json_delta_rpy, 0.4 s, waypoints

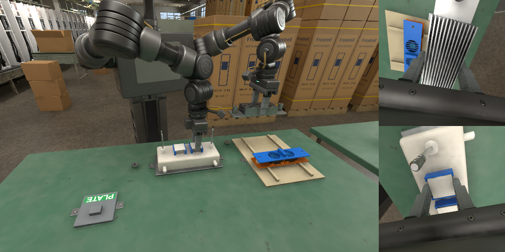R 447 18 84, 0 0 -100, 96 -30 0, 39. L 506 253 210, 0 0 -100, -95 31 0, 54. Base. Camera 920 -281 472, -76 43 -48, 48 88 2

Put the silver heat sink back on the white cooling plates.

{"right": {"position": {"x": -0.2, "y": -0.2, "z": 0.1}, "grip": 0.47}, "left": {"position": {"x": -0.1, "y": -0.4, "z": 1.5}, "grip": 0.40}}
